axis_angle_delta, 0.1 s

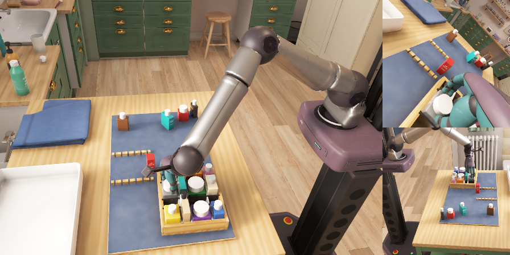R 615 64 91, -1 -1 -100, 18 -98 0, 47, tips 15 16 125, 24 77 125, 6 78 126, -10 42 59, -22 40 53. Base. Camera 707 745 872, -17 -76 -63, -98 17 6

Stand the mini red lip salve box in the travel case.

position: 0.0 0.0 0.0; gripper: 4.7; thumb: 0.0 -0.1 0.0; index: 0.0 0.1 0.0; middle: 0.0 0.0 0.0; ring: 0.0 -0.2 0.4; little: 0.1 0.0 0.5
base: 0.0 0.0 0.0
